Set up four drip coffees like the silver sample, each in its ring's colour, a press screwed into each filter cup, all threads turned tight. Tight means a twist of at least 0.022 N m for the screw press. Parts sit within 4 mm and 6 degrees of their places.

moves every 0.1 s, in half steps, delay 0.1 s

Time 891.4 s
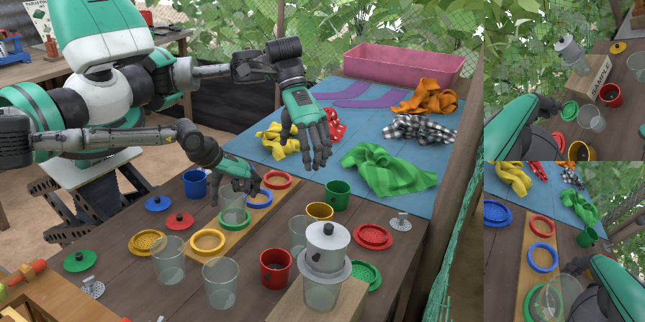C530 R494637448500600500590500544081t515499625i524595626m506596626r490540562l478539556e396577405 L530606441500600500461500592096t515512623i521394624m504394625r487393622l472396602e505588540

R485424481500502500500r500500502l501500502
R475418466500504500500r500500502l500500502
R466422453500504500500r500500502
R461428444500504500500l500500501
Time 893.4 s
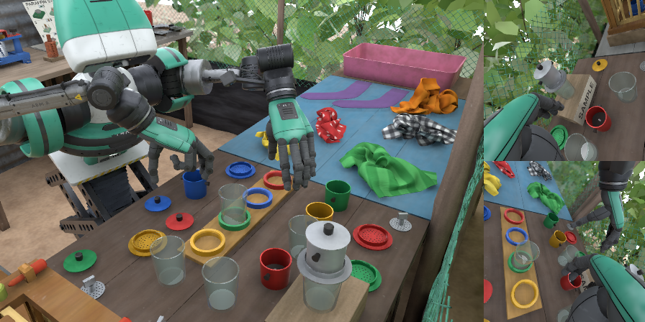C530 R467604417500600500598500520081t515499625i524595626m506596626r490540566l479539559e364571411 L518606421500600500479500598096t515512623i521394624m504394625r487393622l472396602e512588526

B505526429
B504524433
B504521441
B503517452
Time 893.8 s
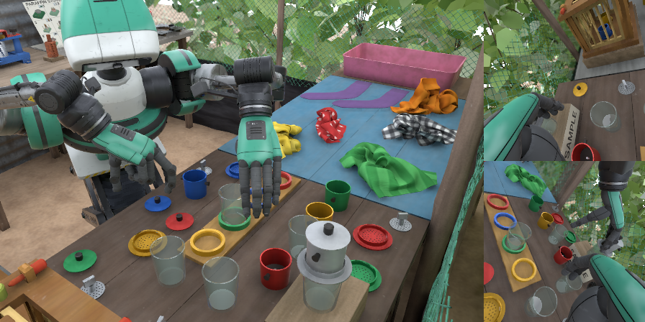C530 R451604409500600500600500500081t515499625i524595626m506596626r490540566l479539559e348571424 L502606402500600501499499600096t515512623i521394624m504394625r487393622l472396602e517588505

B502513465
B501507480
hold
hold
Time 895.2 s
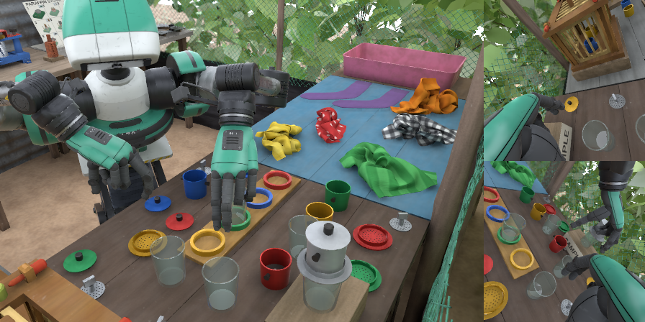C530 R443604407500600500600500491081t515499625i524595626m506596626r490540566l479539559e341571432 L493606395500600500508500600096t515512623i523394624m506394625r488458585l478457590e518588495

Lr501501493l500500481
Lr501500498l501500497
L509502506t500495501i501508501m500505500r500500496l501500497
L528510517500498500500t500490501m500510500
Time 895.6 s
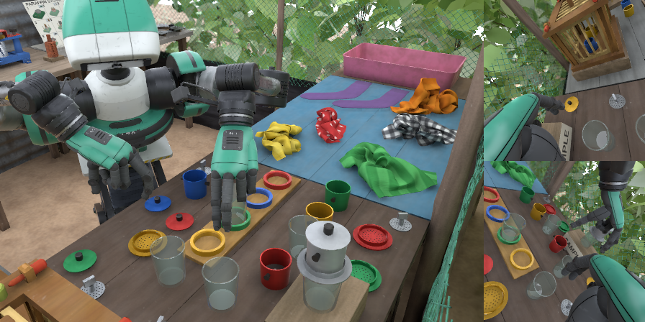C530 R443604407500600500600500491081t515499625i524595626m506596626r490540566l479539559e341571432 L493606395500600500508500600096t515512623i523395624m506394625r490460569l479461562e518588495

L553518530500494500500t500492501i500507500m500505500
L574524540500492500500t500495500i500503500m500505500
L583528546500492500500t500493501i500504501m500504500r500500499l500500499
L587530546500492500500t500499500i500501500m500503500e538518559
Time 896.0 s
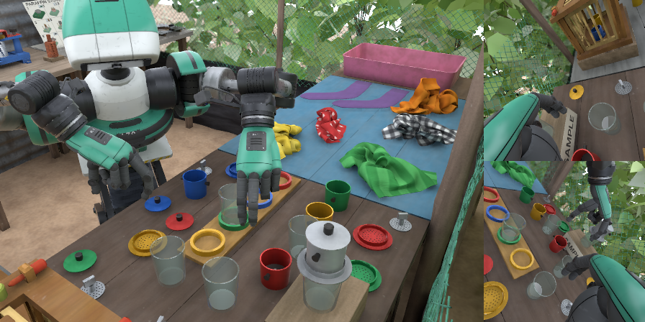C530 R443604407500600500600500491081t515499625i524595626m506596626r490540566l479539559e341571432 L506610402500600500504500600084t515502624i524404625m506402625r490460566l479461560e524591501

L588532540500490500500t500501500i500499500e532514556
L591532529500490500500r500499500
L594532515500492500500i500499500
L595532502500492500500
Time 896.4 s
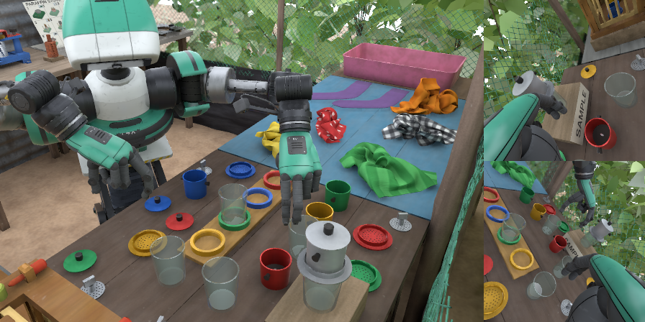C530 R443603407500600500600500491081t515499625i524595626m506596626r490540566l479539559e341571432 L525617410500600500497500600083t515502625i524404625m506405625r490460566l479461559e531595513

L594532491500492500500
L595532481500490500500
L589538475500490500500
L582548472500492500500
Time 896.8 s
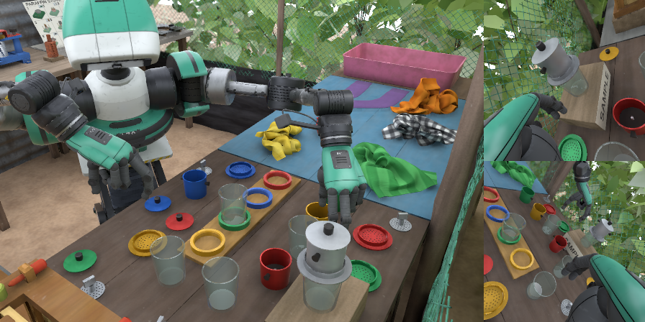C530 R443604407500600500600500491081t515499625i524595626m506596626r490540566l479539559e341571432 L546624407499600500491500600083t515502625i524404625m506405625r490460566l479461559e531598512

L570562476499492498500
L554578481499490498500
L537582487499492498500e491522482
L519574492499494498500
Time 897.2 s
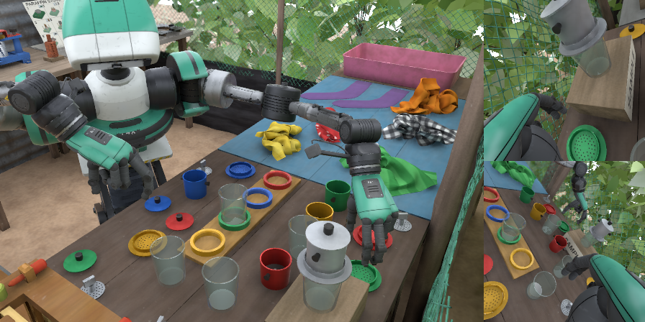C530 R443604407500600500600500491081t515499625i524595626m506596626r490540566l479539559e341571432 L560639403499600500484500599083t515502625i524404625m506405625r490460566l479461559e527602504

L507550496499494498500
L499524498
hold
hold
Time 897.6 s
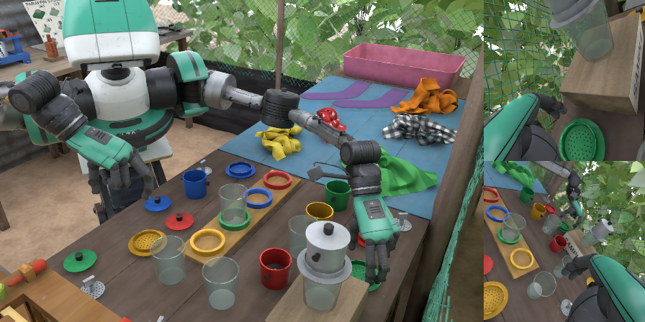C530 R443604407500600500600500491081t515499625i524595626m506596626r490540566l479539559e341571432 L561648402500600500481500598083t515502625i524404625m506405625r490460566l479461559e526605503

L500500500
hold
L500506500
L503516501
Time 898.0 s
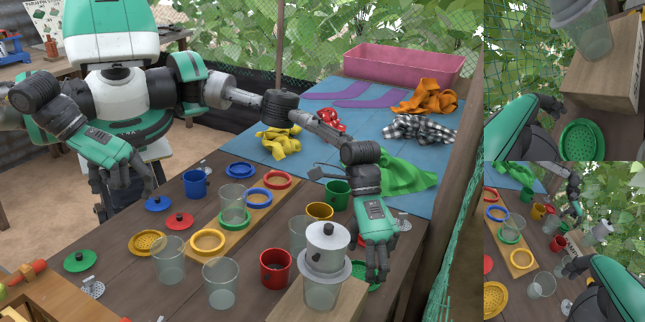C530 R443604407500600500600500491081t515499625i524595626m506596626r490540566l479539559e341571432 L561648402500600500481500598083t515502625i524404625m506405625r490460566l479461559e526605503

L504526499t500499500m500501500
L502530499t500494501i500503501m500503500r500500499
L500526500t500496500i500504500m500504500r500500501
L500518500t500492500i500509500m500509500r500500501
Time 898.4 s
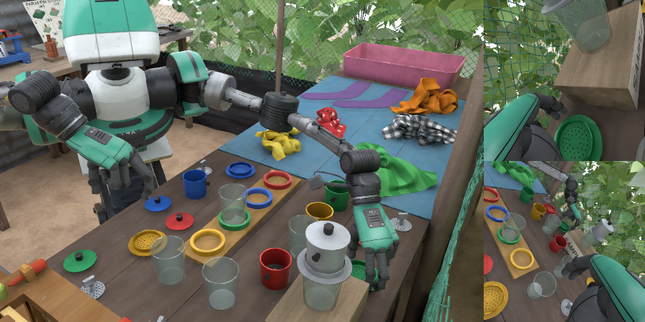C530 R443604407500600500600500491081t515499625i524595626m506596626r490540566l479539559e341571432 L562654402500600500481500598078t515499625i524406626m506406625r490460565l479461559e525607503

L500508500t500491499i500509499m500512500
L498504501t500490500i500510500
Lt500499500i500498500m501501500
Lt500493500i499500500m500504499r500500498l500500499
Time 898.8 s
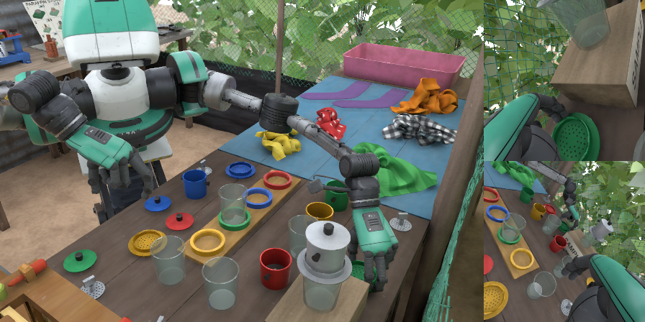C530 R443604407500600500600500491081t515499625i524595626m506596626r490540566l479539559e341571432 L562655402500600499481501598069t515497624i524414626m506411626r490460566l479461559e525609503

Lt500488500i499502500m500506499r500500497l501500497
L501490502503504501500t500487500i500504500m500507499r500500497
L499466503503510501500r500500497l501499497
L498438516500518500500r500500497
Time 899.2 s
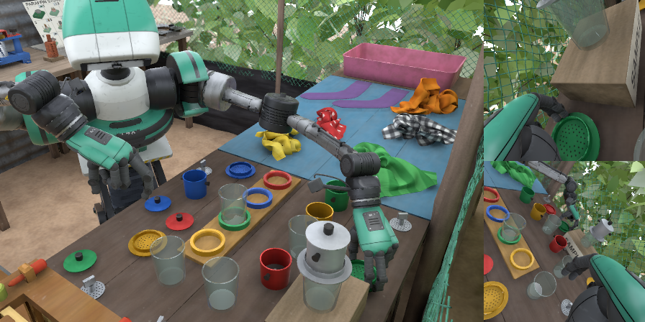C530 R443604407500600500600500491081t515499625i524595626m506596626r490540566l479539559e341571432 L562654402500600501483499599069t515496624i524413626m506411625r490460563l479461557e525608503

L497420543500528500500r500500497l500500498
L496424570500536500500r500500497l500500498
L494442590500538500500e540488579
L493462603501538502500r500499497l500499498e537494588
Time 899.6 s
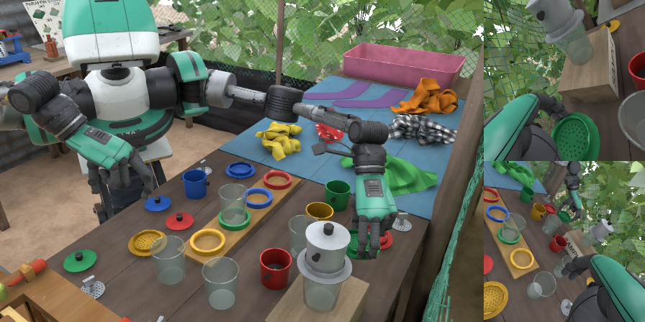C530 R443604407500600500600500491081t515499625i524595626m506596626r490540566l479539559e341571432 L561639412501600500505500600069t515496624i524413626m506411625r490460560l479460554e529604509

L492476608501540502500e529500588
L492482608501540502500
L490486609501538502500r500499499l500499499
L488488609501538502500
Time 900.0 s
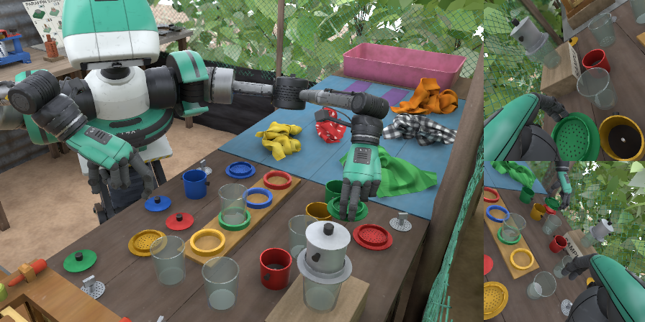C530 R443604407500600500600500491081t515499625i524595626m506596626r490540566l479539559e341571432 L559634435501600500533500594069t515496624i524413626m506411625r490459557l478459552e536604528

L485488608501540502500
L468486597501540502500r499499499
L441484577503538501500
L415484549503538501500
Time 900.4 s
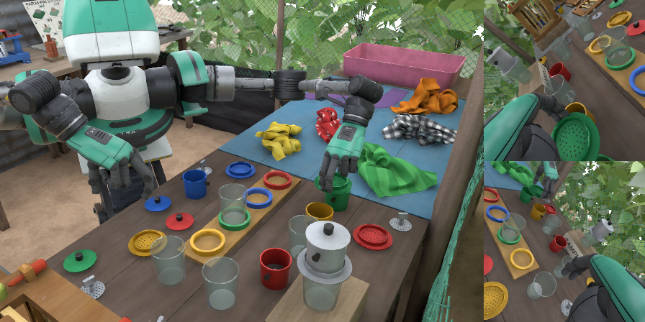C530 R443604407500600500600500491081t515499625i524595626m506596626r490540566l479539559e341571432 L554631456500600500558500581069t515496624i524413626m506411625r490458556l478459551e537604545

L398484517503540501500
L395486493501540502500e502498484
L394488477501538502500e503500465
L395488471502538503500e502506448
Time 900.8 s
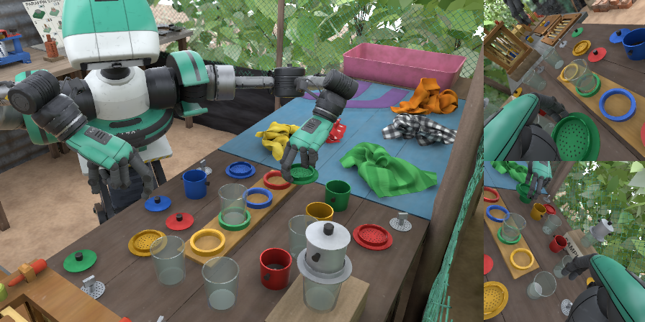C530 R443604407500600500600500491081t515499625i524595626m506596626r490540566l479539559e341571432 L533628459501600500579499561069t515496624i524413626m506411625r490458556l478458551e537603549

L395488471501538502500e500506442
L396488470501538502500e497504437
L396488470501538502500
L405490472500536500500
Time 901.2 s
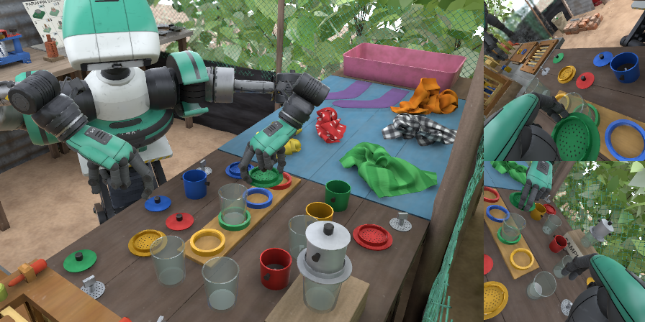C530 R443604407500600500600500491081t515499625i524595626m506596626r490540566l479539559e341571432 L510625452500600501593500537069t515496624i524413626m506411625r490458556l478458551e537604537

L420492476498530501500
L445494486499520503500
L475496495
L494498499500502500500
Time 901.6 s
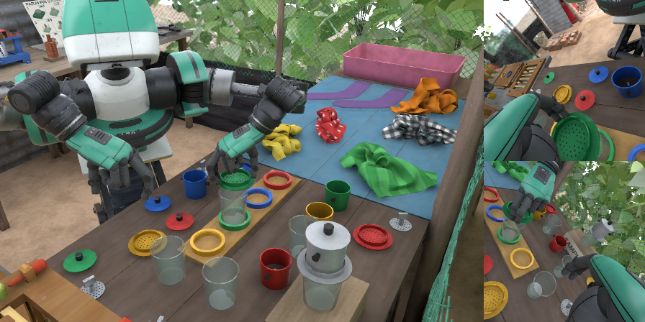C530 R443604406500600500600500491081t515499625i524595626m506596626r490540566l479539559e341571432 L495624447500600501598500518069t515496624i524413626m506411625r490458556l478458551e535605524

hold
hold
L497512499
L496524498501498502500
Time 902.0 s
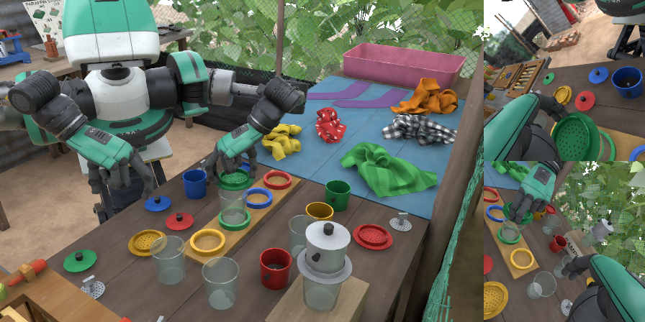C530 R443604407500600500600500491081t515499625i524595626m506596626r490540566l479539559e341571432 L495624447500600501598500518069t515496624i524413626m506411625r490458556l478458551e535605523

L497528499
L498524501
L500520500
L500516500
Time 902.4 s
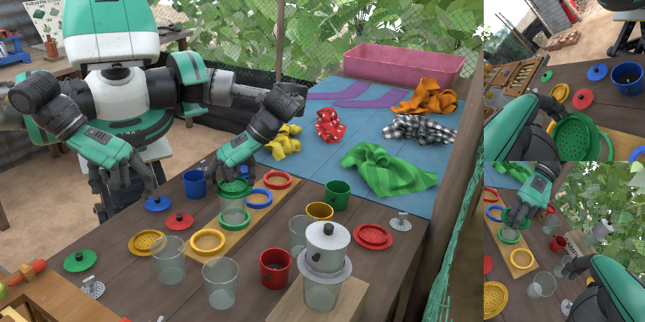C530 R443604407500600500600500491081t515499625i524595626m506596626r490540566l479539559e341571432 L494630447499600502598501519069t515496624i524413626m506411625r490458556l478458551e535607524

Lt501492501i500501501m500504500r500500502l500501501
L500504500t501499500i500496500m500499500r500502506l501502503
L500500500t500505500i500493500m500496500r500501505l501502507
L498496501t500506500i500493499m500496500r500501507
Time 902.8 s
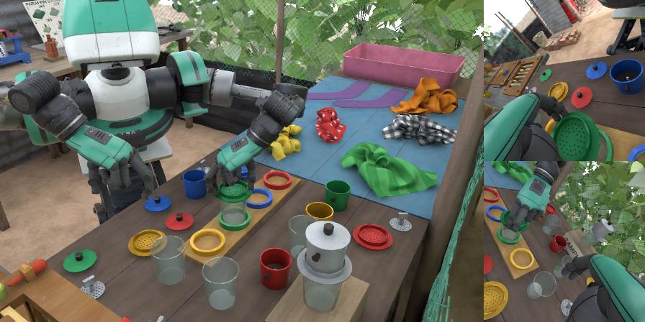C530 R443604407500600500600500491081t515499625i524595626m506596626r490540566l479539559e341571432 L494632447499600501598501519070t515495625i524411626m506409625r490459560l478460554e535608525

Lt500507500m500496500
Lt500502500m500498500r500501503l500500502
hold
hold
L505478497500494500500t500501500i500498500m500498500e501486502
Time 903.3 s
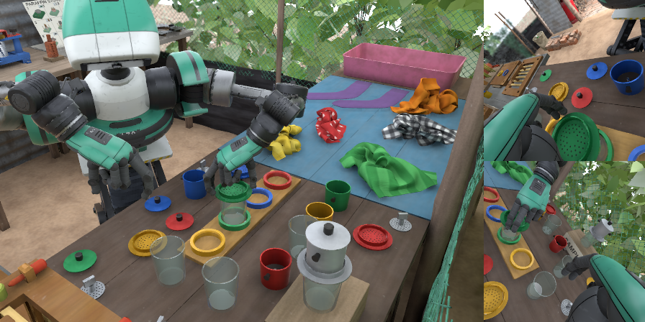C530 R443604407500600500600500491081t515499625i524595626m506596626r490540566l479539559e341571432 L494631447499600501598501519081t515501625i524405625m506405625r490460566l478461559e535608525

L513458491500486500500
L540462474499468498500m500499500
L566482454499452498500t500501500
L580496443500444500500
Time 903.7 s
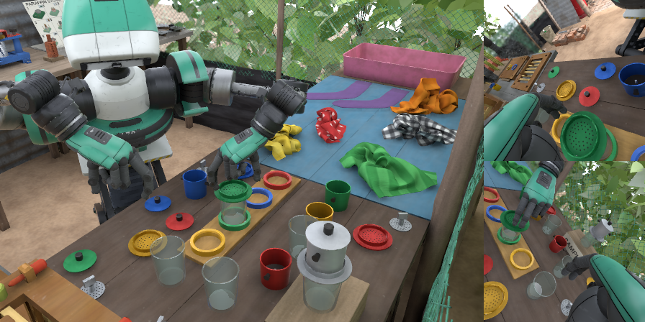C530 R443604407500600500600500491081t515499625i524595626m506596626r490540566l479539559e341571432 L498625444499600501595500530084t515502625i524404625m506404625r490460566l478461559e535605525

L581502442500442500500
L581502442499442498500e499492496
L581504442496442498500e500486493
L580510443497442499500
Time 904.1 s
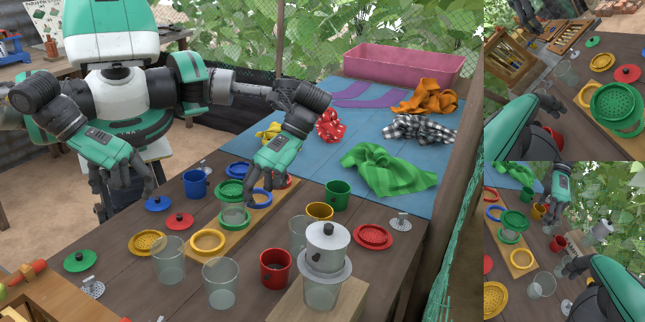C530 R443604407500600500600500491081t515499625i524595626m506596626r490540566l479539559e341571432 L516625432499600502574500567084t515503625i524404625m506404625r490460566l478461559e535604524

L576518445499444498500
L558530457499452498500
L537536473498462497500
L518524488498478497500
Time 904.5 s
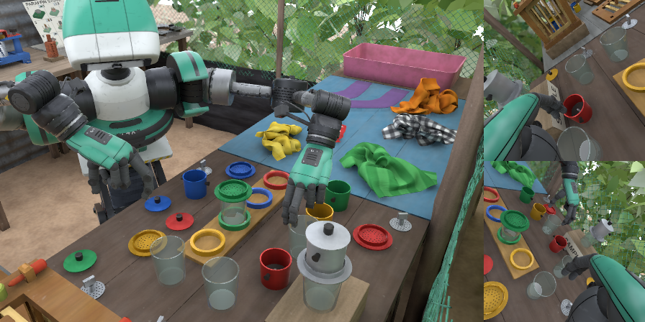C530 R443604407500600500600500491081t515499625i524595626m506596626r490540566l479539559e341571432 L531629421499600501543500590084t515503625i524404625m506404625r490460566l478461559e534603521

L505508497
L500500500
hold
L500502500
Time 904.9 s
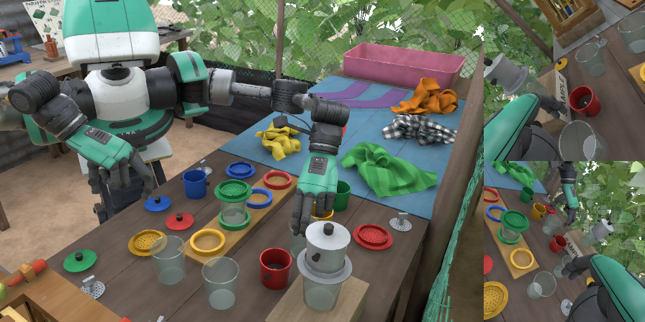C530 R443604407500600500600500491081t515499625i524595626m506596626r490540566l479539559e341571432 L534632419500600500534500594084t515503625i524404625m506404625r490460566l478461559e534604522

L501518497500498500500
L499534496t500498500i500502500m500502500
L499542498t500496501i500503501
L500540500t500499500i500503500m500502500
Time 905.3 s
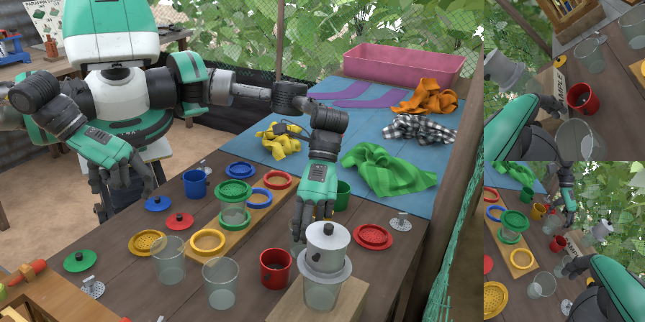C530 R443604407500600500600500491081t515499625i524595626m506596626r490540566l479539559e341571432 L534637419500600500533500594082t515502625i524405625m506405625r490460566l478461559e534605522

L500530500498500501500t500495500i500507500m500507500
L500518500t500491499i500511500m500512500
L498508501t500490500i500511500m500512500
Lt500504500i500505500m500505500
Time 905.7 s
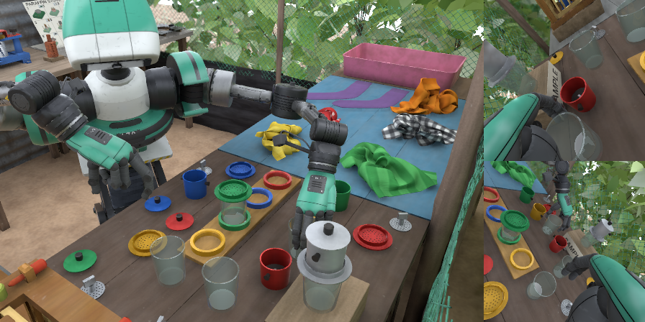C530 R443604407500600500600500491081t515499625i524595626m506596626r490540566l479539559e341571432 L534643419500600500533500594066t515495625i524415626m506414625r490460566l478461559e534608523

L500500500t500501500i499500500
Lt500494500i500502500m500502500
Lt501486500i500504500m500504499r500500497l501500497
Lt501485500i500506500m500505499
Lt501487500m500505499r500500497
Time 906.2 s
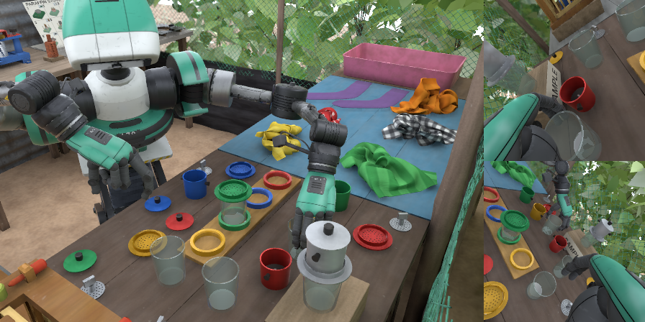C530 R443604407500600500600500491081t515499625i524595626m506596626r490540566l479539559e341571432 L534644419500600500533500594061t515493625i524417626m506418625r490460565l479461559e534608523

Lt501487499i499508499m500506499r500500497l501499498
Ll501499498
Lr500500497l500500498
L500494500r500499497l500500498
L498474501500502500500
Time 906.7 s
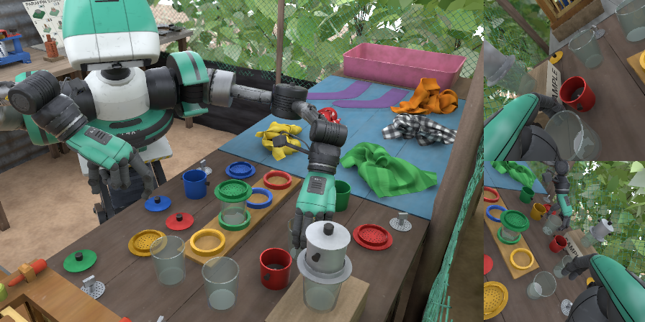C530 R443604407500600500600500491081t515499625i524595626m506596626r490540566l479539559e341571432 L534644419500600500533500594060t515492625i524417625m506418625r490460560l479460554e534608523

L499448503500506500500r500499497l500499498
L497426514500512500500e501470494
L494412528500516500500
L490420554502516499500t500487499r500499499l500499499
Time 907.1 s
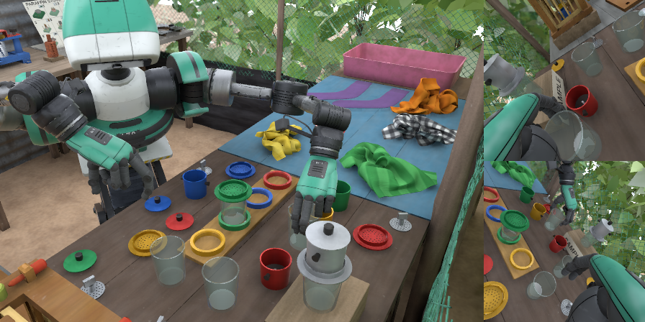C530 R443604406500600500600500491081t515499625i524595626m506596626r490540566l479539559e341571432 L534632421500600500539500592060t515492625i524417625m506418625r490459557l478459552e534605522

L488442580502516499500
L488468594500518500500
L488486601500518500500r500498499
L488500601501518502500
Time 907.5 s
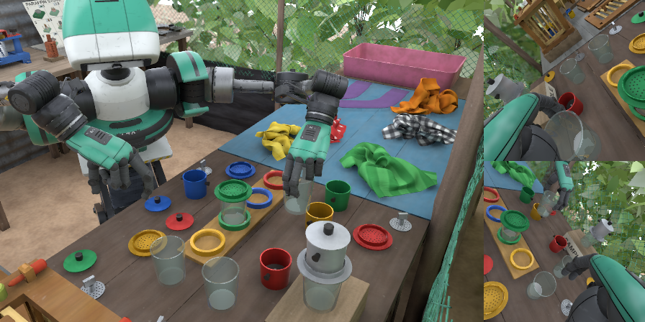C530 R443604407500600500600500491081t515499625i524595626m506596626r490540566l479539559e341571432 L531621437500600499550500587060t515492624i524417625m506418625r490458556l478458551e537602532

L486506603503518501500
L486508603503518501500
L486508603503518501500
L486510603501518502500
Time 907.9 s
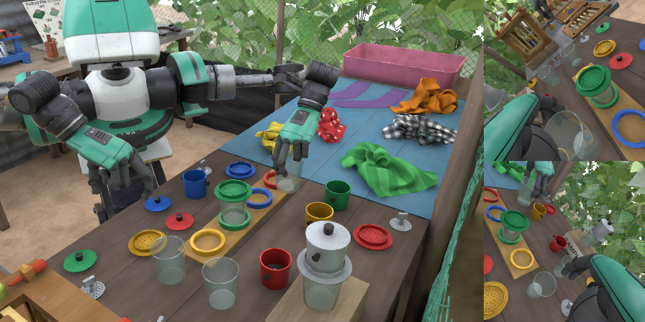C530 R443604407500600501600500491081t515499625i524595626m506596626r490540566l479539559e341572432 L528622459501600500561500579060t515492624i524417625m506418625r490457556l478458551e537601552

L486512603501518502500
L486516603503518501500
L485522598503518501500e461480586
L488530577501516502500e465490566
